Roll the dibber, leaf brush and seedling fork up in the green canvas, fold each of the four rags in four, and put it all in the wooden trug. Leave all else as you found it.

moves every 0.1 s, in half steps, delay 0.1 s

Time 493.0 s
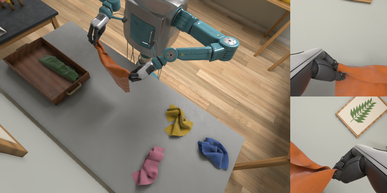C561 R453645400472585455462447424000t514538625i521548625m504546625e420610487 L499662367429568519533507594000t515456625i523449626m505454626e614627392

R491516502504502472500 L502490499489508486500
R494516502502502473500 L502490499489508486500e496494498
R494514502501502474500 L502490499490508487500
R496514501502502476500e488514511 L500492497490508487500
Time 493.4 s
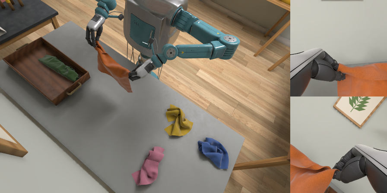C561 R452649401489590458451458423000t514538625i521548625m504546625e416615490 L500660366437576518539511591000t515456625i523449626m505454626e612624392

R494514502503504478500e490510513 L499492498489508488500e492494496
R494514502503504478500 L500492500490506490500
R496516501503502478500 L502494499492506489500
R496516501502502479500 L502492499492506489500
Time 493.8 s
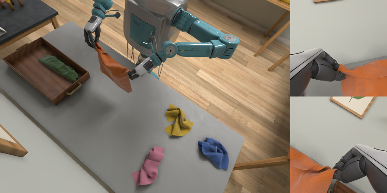C561 R452652401503591460444468424000t514538625i521548625m504546625e413617492 L500659366445582515544514589000t515456625i523449626m505454626e611623391

R496514501500502480500 L500492500492506489500
R496512501501502482500 L498494501493506490500
R496512501501502482500 L500494500493506490500
R496512501501502482500 L499494498494504492500
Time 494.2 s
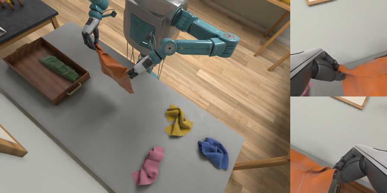C561 R452655401515591461439477424000t514538625i521548625m504546625e411621494 L501658366452587513550515586000t515456625i523449626m505454626e609621391

R496512501502502483500 L499494498494504492500
hold
R500502500500500497500
hold
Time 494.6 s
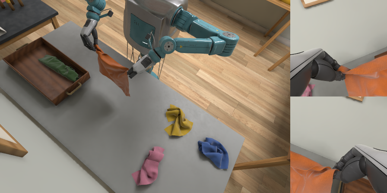C561 R451657401523589462436484425000t514538625i521548625m504546625e409624495 L501657365456589511552515584000t515456625i523449626m505454626e608619391

hold
hold
hold
hold
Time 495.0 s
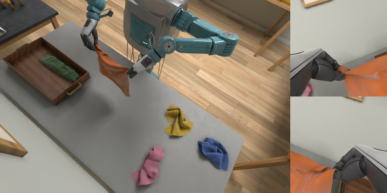C561 R451657401523589461436484425000t514538625i521548625m504546625e409624496 L501657365456589511552515584000t515456625i523449626m505454626e608619391

hold
hold
hold
hold
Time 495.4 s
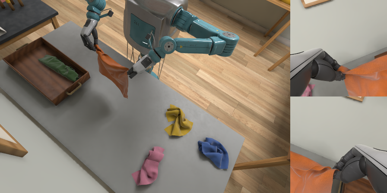C561 R451657401523589461436484425000t514538625i521548625m504546625e409624496 L501657365456589511552515584000t515456625i523449626m505454626e608619391

hold
hold
hold
hold
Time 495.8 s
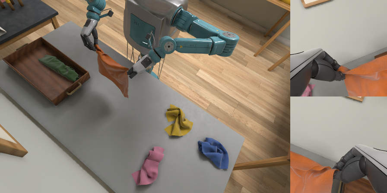C561 R451657401523589461436484425000t514538625i521548625m504546625e409624496 L501657365456589511552515584000t515456625i523449626m505454626e608619391

hold
hold
hold
hold
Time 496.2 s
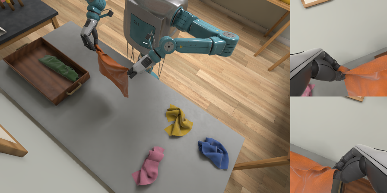C561 R451657401523589461436484425000t514538625i521548625m504546625e409624496 L501657365456589511552515584000t515456625i523449626m505454626e608619391

hold
hold
hold
hold
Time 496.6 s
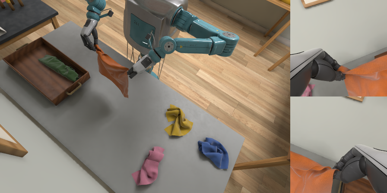C561 R451657401523589461436484425000t514538625i521548625m504546625e409624496 L501657365456589511552515584000t515456625i523449626m505454626e608619391

hold
R506506511498496501500 L509506508502502499500
R511512522498494501500 L518512517505504496500
R514516529498492501500 L521516522506504495500
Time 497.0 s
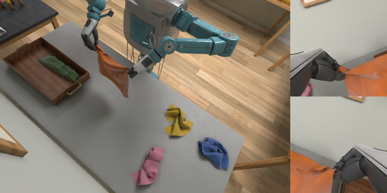C561 R452658403523589461438483424000t514538625i521548625m504546625e409625496 L502658366457589512553514584000t515456625i523449626m505454626e608619391

R516518531497492502500e488506524 L522518523508504494500
R516522531497490502500 L522520523508504494500
R516524531497490502500 L524524525508506494500
R518528531497490500500 L525528526510506493500
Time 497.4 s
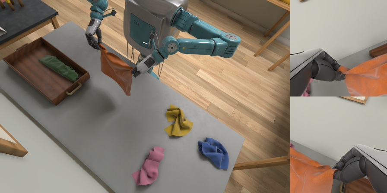C561 R455662409524589461443481420000t514538625i521548625m504546625e407626500 L507662372461590518556508582000t515456625i523449626m505454626e612622392

R520532533497490500500 L523530528510506493500
R522536533498492501500 L524534529508504494500
R524538532500494500500 L524538532
R524542532503496500500 L524542532
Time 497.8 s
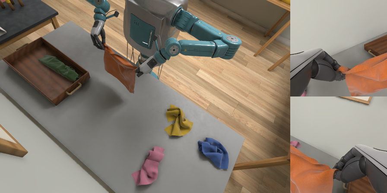C561 R460668416527588461448479417000t514538625i521548625m504546625e405631504 L512668378465590524559501581000t515456625i523449626m505454626e616626393

R521546532504498499500e497518502 L523546530
R516548521e497520500 L514548519
R505550506503498498500e499526498 L505550506
R489550486e499530498 L489550486
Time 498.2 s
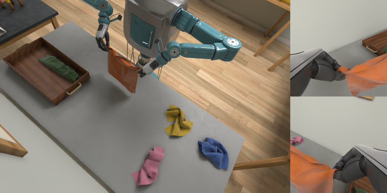C561 R463678421528589463449481416000t514538625i521548625m504546625e404636504 L515678383465590525559501581000t515456625i523449626m505454626e620631396

R477550470500500500500e501532494 L477550470e472506479
R471546462497502502500e504528489 L470546460500500497500e464506472
R470546460495502504500 L470544460e461506472
R470542460492504506500 L469542458499500498500e457500472
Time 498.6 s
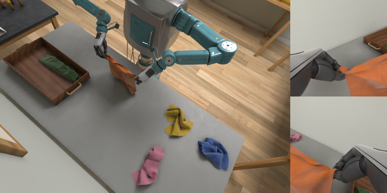C561 R459688415527589462449480416000t514538625i521548625m504546625e404642503 L511688377466591525559500581000t515456625i523449626m505454626e615633392

R470540460489506508500 L469538458496500498500e455496474
R470538460488508511500 L468536457
R470536460488508511500 L468534457496500498500
R472536459487506510500 L469534458498500497500
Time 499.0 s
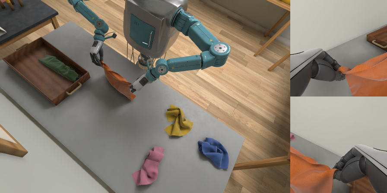C561 R452696406520587455447471420000t514538625i521548625m504546625e406649500 L504696368468592524559500580000t515456625i523449626m505454626e606632386

R470536460487506510500 L469534458498498497500
R471534462489506508500e512528483 L469534458
R472534463492504506500 L470532460496500498500
R475532464495502506500 L474532462
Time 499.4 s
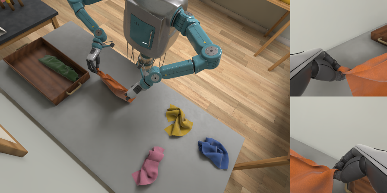C561 R446703397512584448446462425000t514538625i521548625m504546625e408656497 L498703359470593523559500581000t515456625i523449626m505454626e596634382

R474532465496502505500 L474532465
R475530466495502504500 L474530465499500498500
R476528468495502504500 L475528466e454508492
R477526470495502504500 L477526470e458508494
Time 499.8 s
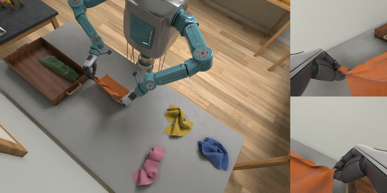C561 R441710390509583445447458427000t514538625i521548625m504546625e411661494 L492710352471593522560500580000t515456625i523449626m505454626e586636380

R478526471497502502500 L478524471497498500500e462510496
R480524473498502504500 L481522472
R482522476498502504500 L481522474499500498500
R483520478497502502500e514512485 L482520476499500498500e476528498
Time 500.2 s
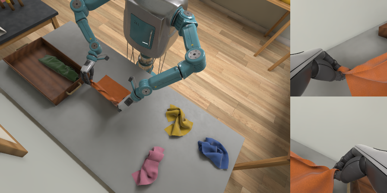C561 R436715384506582444447455428000t514538625i521548625m504546625e414664491 L488715346472594521559500581000t515456625i523449626m505454626e578638379

R486518481497502502500e512510486 L484518479
R490510487 L492512486
hold
hold
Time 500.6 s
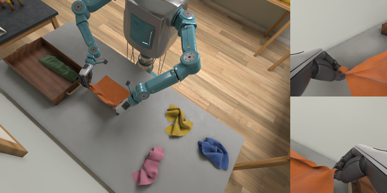C561 R434718380505582442447453429000t514538625i521548625m504546625e416666488 L486718342472594521559500581000t515456625i523449626m505454626e574642379

hold
hold
hold
R506502511498502501500 L506500508
R513502520496502501500 L512500516502502496500
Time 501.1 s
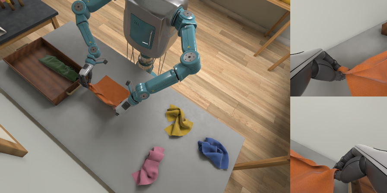C561 R434718380505582442447453430000t514538625i521548625m504546625e416666488 L486718342472594520559500581000t515456625i523449626m505454626e574642379

R518504527494502502500 L518502524504502495500
R520504527494502502500 L519504528505502496500
R522508529494502502500e498514517 L522508529505504496500
R524510532494500502500 L523510530505508496500
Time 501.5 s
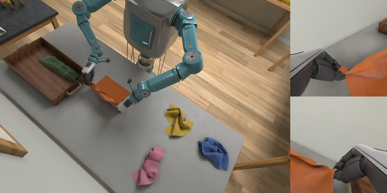C561 R437719385503580439446450432000t514538625i521548625m504546625e415670492 L489719347474594522560497580000t515456625i523449626m505454626e577641379

R525514534492500503500 L524514532505510496500
R526520535494500502500 L524518535505510496500
R526522535495498504500 L526522535505510496500
R526524535494498505500e503522518 L526524535505510496500
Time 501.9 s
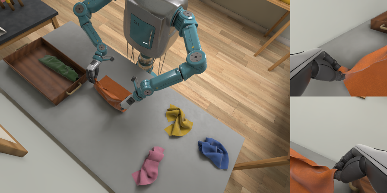C561 R442722392501577436447446435000t514538625i521548625m504546625e415674496 L494721354478594527565493576000t515456625i523449626m505454626e582642379

R528526537492498503500e505522516 L525526534505512496500
R526528535494498502500 L522526533506514495500
R524530532494496502500 L521528532506514495500
R523532530494496502500 L522530529505512494500
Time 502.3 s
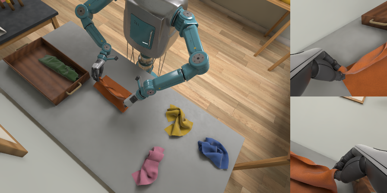C561 R447726400500574432449442436000t514538625i521548625m504546625e416679500 L499726361483593532570489570000t515456625i523449626m505454626e585643380

R520530530494496502500 L520530527505510494500
R518530527494496502500 L519528526505510496500
R517528522494496502500 L517526522503508498500e510520503
R516526521497496502500 L514526519503506498500
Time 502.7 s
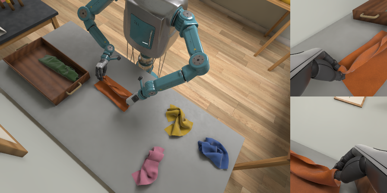C561 R452733406501571429452438438000t514538625i521548625m504546625e418684504 L503732367490593536575484564000t515456625i523449626m505454626e587646380

R513524518497496502500e506510505 L510524517502504496500
R511520514496496501500e505508504 L508520514503504498500
R507512510 L504512509
R502506503
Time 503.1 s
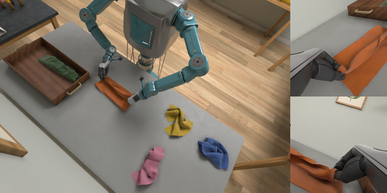C561 R454737409502568427455436438000t514538625i521548625m504546625e420687505 L506737371493592538577481561000t515456625i523449626m505453626e587649380

hold
hold
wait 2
R496490495 L499496498
R492482489 L496492495
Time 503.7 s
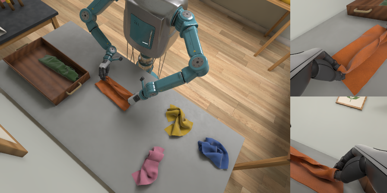C561 R455738410503568427455436438000t514538625i521548625m504546625e420687505 L506738371493592539578481560000t515456625i523449626m505453626e587649380

R488478484 L495490494
R487478482 L495490494
R486474481 L495490494
R483474478 L494488492
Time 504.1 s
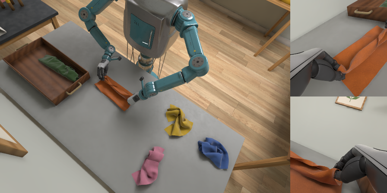C561 R453734407503568427455436438000t514538625i521548625m504546625e419685505 L505736370493592539578481560000t515456625i523449626m505453626e587649380

R484478475 L493488490
R481480472e492480483 L493488490
R478482467 L493490490
R474486462 L493490490
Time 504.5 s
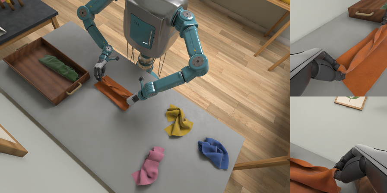C561 R449729402503568427455436438000t514538625i521548625m504546625e417682503 L504734368493592539578481560000t515456625i523449626m505453626e587648380

R472490459 L493490490
R472492459 L493490490
R481496472 L495494494
R490500487 L498500497
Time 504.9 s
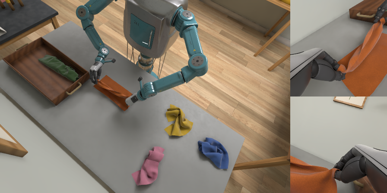C561 R444727393503568427455436438000t514538625i521548625m504546625e418680498 L503732366493592539578481560000t515456625i523449626m505453626e586648380

R498506501e499498496 L501504502
R507514510 L505508506
R512522516 L508512511
R516526521 L510516513
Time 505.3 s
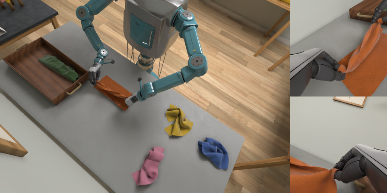C561 R443728392503568427455436438000t514538625i521548625m504546625e418680497 L503732366493592539578481560000t515456625i523449626m505453626e586648380

R518530527 L511518514
R519530528 L511518514
R520530530 L512518516
R522526529e507512510 L511516514
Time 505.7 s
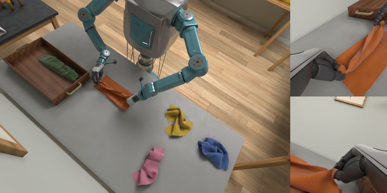C561 R446734397503568427455436438000t514538625i521548625m504546625e419684500 L505736369493592539578481560000t515456625i523449626m505453626e587649380

R514516519 L506510508
hold
hold
L500500500
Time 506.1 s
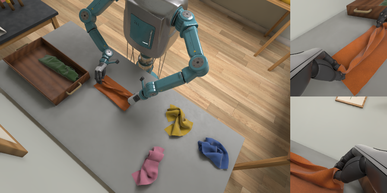C561 R449737401503568427455436438000t514538625i521548625m504546625e420686501 L506738371493592539578481560000t515456625i523449626m505453626e588650381

R500500500
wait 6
R504500505
R508500511
R512500516
R513500518
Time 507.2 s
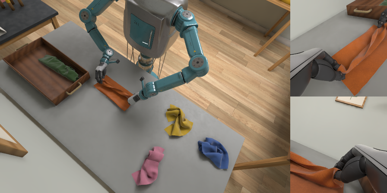C561 R450738403503568427455436438000t514538625i521548625m504546625e420686502 L506738371493592539578481560000t515456625i523449626m505453626e588650381

R513500518
R511500514
R506502508
hold
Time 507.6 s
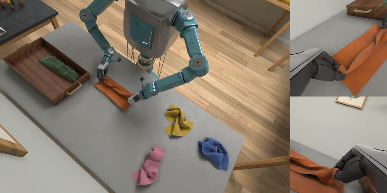C561 R453738406503568427455436438000t514538625i521548625m504546625e420687504 L506738371493592539578481560000t515456625i523449626m505453626e588650381

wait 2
Rt502514495i500493497m501498498
Rt502506498i500501500m500505500
Rt501497499i500513501m500514500
Rt501493500i500514501m500514501
Rt501491500i500513499m500514500
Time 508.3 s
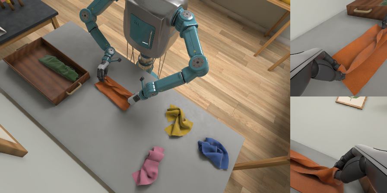C561 R453738406503568427455436438000t514539624i521552626m504551625e420687504 L506738371493592539578481560000t515456625i523449626m505453626e588650381

Rt500494501i500506500m500506500
Rt500498500
hold
Ri500499500m500499500
hold
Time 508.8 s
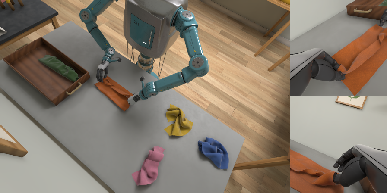C561 R453738406503568427455436438016t515532624i521563625m504562625e420687504 L506738371493592539578481560000t515456625i523449626m505453626e588650381

hold
R505500506
R508500511
R512502516
R513504518
R514504519e500502503
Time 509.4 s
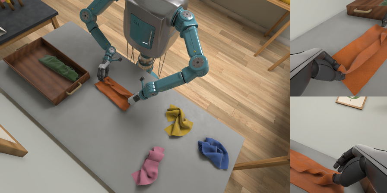C561 R454738408503568427455436438016t515532624i521562625m504562625e420688505 L506738371493592539578481560000t515456625i523449626m505453626e588650381

R516502521
R517500522
R518500524
R519502526
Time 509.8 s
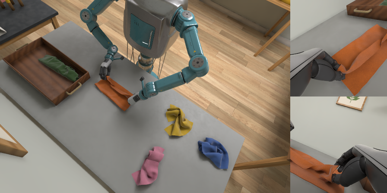C561 R458738413503568427455436438016t515532624i521562625m504562625e420688507 L506738371493592539578481560000t515456625i523449626m505453626e588650381

R520500527
R520500527
R520500530
R519500528e500502510
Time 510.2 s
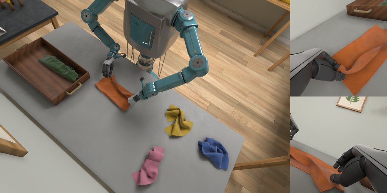C561 R462738418503568427455436438016t515531624i521562625m504562625e421690510 L506738371493592539578481560000t515456625i523449626m505453626e588650381

R518498527
R512496523
R508496521
R502490519
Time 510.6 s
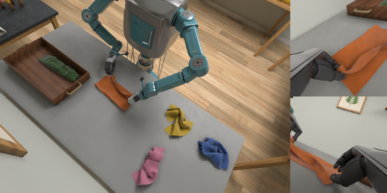C561 R465738424503568427455436438016t515531624i521562625m504562625e421691512 L506738371493592539578481560000t515456625i523449626m505454626e588650381

R499486518
R496482518
R495480516
R491482514
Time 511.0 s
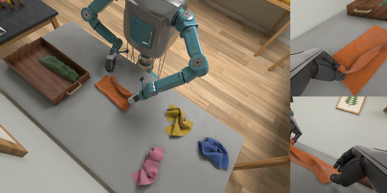C561 R465735428503568427455436438016t515531624i521562625m504562625e420690515 L506738371493592539578481560000t515456625i523449626m505454626e588650381

R491484512
R495490506
hold
hold
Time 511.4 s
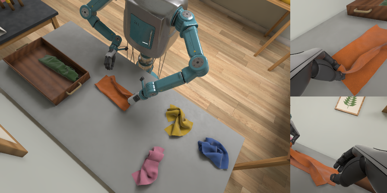C561 R464732430503568427455436438016t515531624i521562625m504562625e418688518 L506738371493592539578481560000t515456625i523449626m505454626e588650381

hold
hold
hold
hold
L504502505
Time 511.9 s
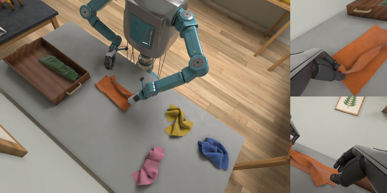C561 R464732430503568427455436438016t515531624i521562625m504562625e418688518 L506738371493592539578481560000t515456625i523449626m505454626e588650381

L504506509
L505508514
L505510514e500498500
L507510512e500496500
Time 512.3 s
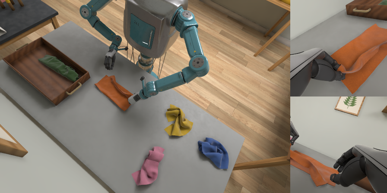C561 R464732430503568427455436438016t515531624i521562625m504562625e418688518 L507739373493592539578481560000t515456625i523449626m505454626e588650381

L504506512
L503504508
L501502502
hold
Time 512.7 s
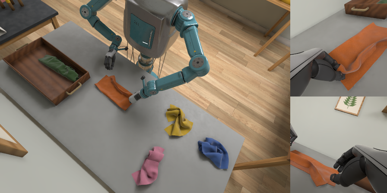C561 R464732430503568427455436438016t515531624i521562625m504562625e418688518 L508740375493592539578481560000t515456625i523449626m505454626e588650381

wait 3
Lt501491496i498507497m500500498
Lt500503499i498497499m499489501
Lt500512500i499490500m500487501
Lt500514500i499487500m500489501
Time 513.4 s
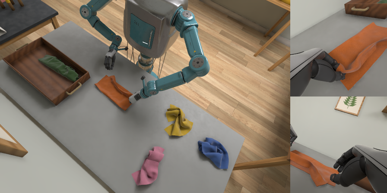C561 R464732430503568427455436438016t515531624i521562625m504562625e418688518 L508740375493592539578481560000t515456624i522449626m504451625e588650381

Li499491500m500492499
Lt500505500
hold
Lm500499500
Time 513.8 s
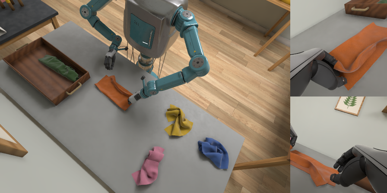C561 R464732430503568427455436438016t515531624i521562625m504562625e418688518 L508740375493592539578481560015t515469625i521438625m504439625e588650381

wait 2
L506500505
L512500509
L517500512
L519500516
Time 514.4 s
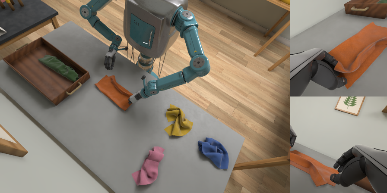C561 R464732430503568427455436438016t515531624i521562625m504562625e418688518 L509740376493592539577481560016t515469625i521438625m504438625e590650381

L522500516
L523500518
L527498520
L528496521
